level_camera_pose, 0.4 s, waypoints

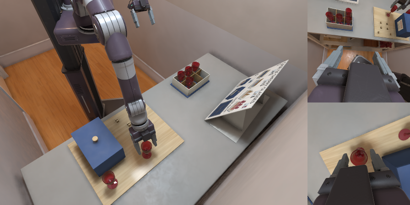R -23 745 332, 17 94 -29, -87 1 -50, 68. L -42 544 996, 30 73 -61, -83 -11 -54, 94. Base. Camera 845, 1 79 61, 100 -1 0
R494686333517594471413501450068 L490636499530573439417489446094 B500500500

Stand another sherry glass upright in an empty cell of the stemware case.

R494686333517594471413500450044 L490636499531573439417489446094
